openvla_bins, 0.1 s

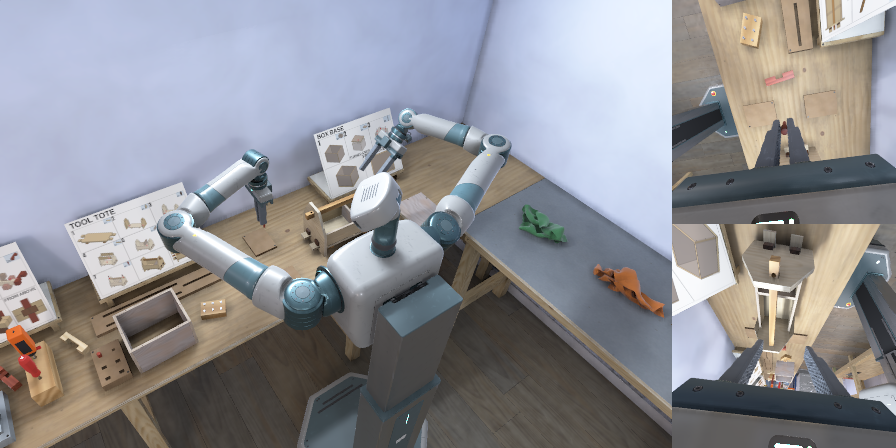R 131 -199 1831, -57 77 29, 53 62 -58, 76. L -270 -17 1686, -3 71 71, -54 -61 59, 12. Base. Camera 2342, 3 -70 -71

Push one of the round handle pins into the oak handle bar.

128 128 128 128 128 128 152 145 119 138 128 128 128 0 128 128 128
